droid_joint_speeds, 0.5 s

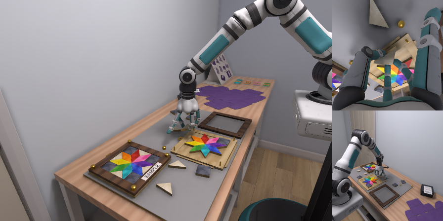R joints -17 38 98 0 44 -154, 594 163 75, 0 -1 -100, -99 16 0, 28, tips 0 -22 147, 106 -35 135, 13 18 147, -13 17 146, -107 -35 135. Torso joints 693. Base. Camera 295 937 520, 43 -81 -40, -89 -46 -3

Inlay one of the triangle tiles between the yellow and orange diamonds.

[-0.12, 0.07, -0.06, 0.01, -0.01, 0.06, 0.84, 0.000, 0.000, 0.000, 0.000, 0.000, 0.000, 0.000, 0.000, 0.000, 0.000, 0.000, 0.000, 0.000, 0.000, 0.000, 0.000, 0.000, 0.000, 0.000]
